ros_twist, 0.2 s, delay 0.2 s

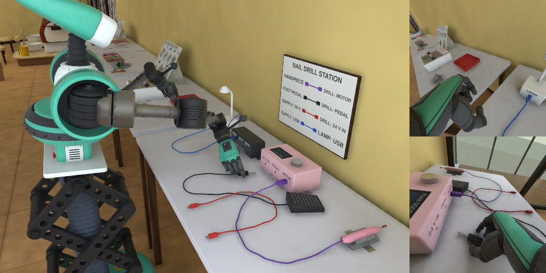R 567 -148 16, 39 -15 -91, -37 -93 0, 20, tips 15 23 124, 15 71 125, 7 44 74, -10 41 66, -21 39 59. L 473 346 172, 39 -17 -91, -43 -90 -2, 16, tips 17 -25 106, 17 -69 107, 6 -43 74, -10 -40 66, -22 -39 60. Base. Camera -4 -1155 686, 35 84 -41, 92 -39 -1

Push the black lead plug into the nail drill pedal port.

right_twist: {linear: {x: 0.004, y: -0.002, z: 0.008}, angular: {x: 0.00, y: 0.00, z: 0.00}}
right_gripper: {position: 0.014}
right_thumb: {thumb_x: 0.004, thumb_y: 0.023, thumb_z: 0.001}
right_index: {index_x: 0.001, index_y: -0.018, index_z: 0.000}
right_middle: {middle_x: 0.000, middle_y: 0.000, middle_z: 0.000}
right_ring: {ring_x: 0.000, ring_y: 0.000, ring_z: 0.000}
right_little: {little_x: 0.000, little_y: 0.000, little_z: 0.000}
left_twist: {linear: {x: 0.000, y: 0.000, z: 0.000}, angular: {x: 0.00, y: 0.00, z: 0.00}}
left_gripper: {position: 0.017}
left_thumb: {thumb_x: 0.000, thumb_y: 0.000, thumb_z: 0.000}
left_index: {index_x: 0.000, index_y: 0.000, index_z: 0.000}
left_middle: {middle_x: 0.000, middle_y: 0.000, middle_z: 0.000}
left_ring: {ring_x: 0.000, ring_y: 0.000, ring_z: 0.000}
left_little: {little_x: 0.000, little_y: 0.000, little_z: 0.000}
cmd_vel: {linear: {x: 0.000, y: 0.000}, angular: {z: 0.00}}
